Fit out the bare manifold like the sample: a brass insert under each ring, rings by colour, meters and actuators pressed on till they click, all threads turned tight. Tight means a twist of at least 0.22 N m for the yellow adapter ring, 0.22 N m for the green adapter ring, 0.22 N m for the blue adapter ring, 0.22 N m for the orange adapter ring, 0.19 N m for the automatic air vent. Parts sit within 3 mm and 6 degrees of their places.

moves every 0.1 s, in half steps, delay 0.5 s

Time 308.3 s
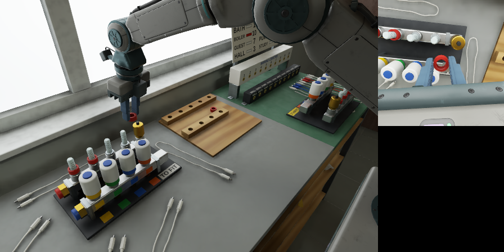C536 R454599396488599508552500585026e534523349

hold
hold
R502514501
R500530503
R500544503
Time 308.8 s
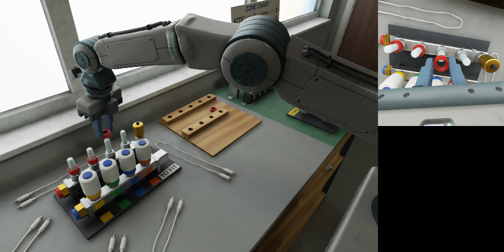C536 R442607391487599508549500587026e528536349

R499546502
R500544500
R500540500
R500534500
R502530501
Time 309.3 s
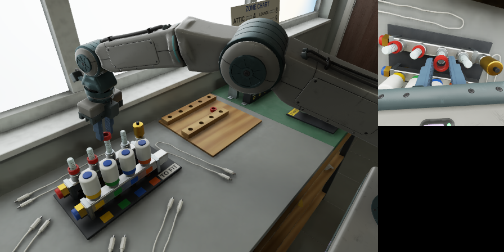C536 R442611391487599507548500588026e528538349

R500518500
hold
hold
R500504500
R500500500
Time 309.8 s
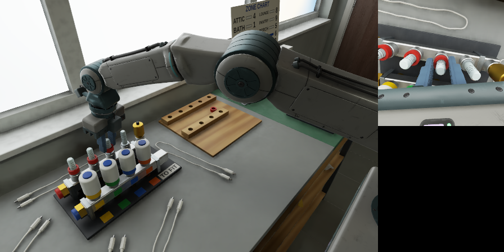C536 R442621391487599507548500588026e527542350

R500496500
R500492500
hold
hold
hold
R500506500
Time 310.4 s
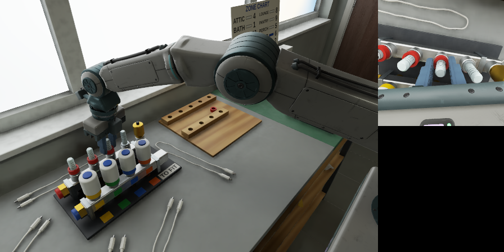C536 R442622391487599507548500588026e527542350

R502512501
hold
hold
R500506500501500498510
hold
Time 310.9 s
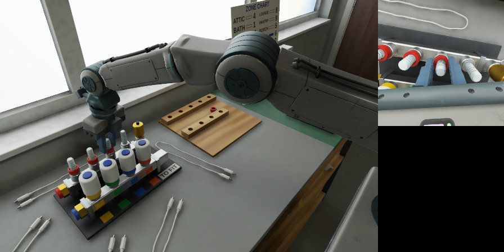C536 R442622391487599507548500588026e527542350

R500504500500500500500
hold
R502494501
R500478500
R502456501
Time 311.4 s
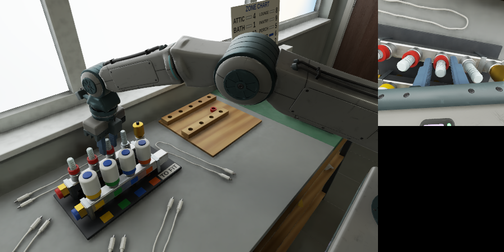C536 R442623391487599507548500588036e526543350

R508434506
R519426518
R544434545500504500500
R572452570500508500500
R587470587500512500500
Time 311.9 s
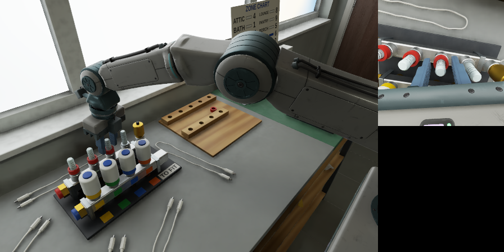C536 R442618391487599507548500588036e527540350

R592482590500514500503
R592492593500514500500e539462531
R594496594500514500500
R594502594501516498500
R594506594500516497500
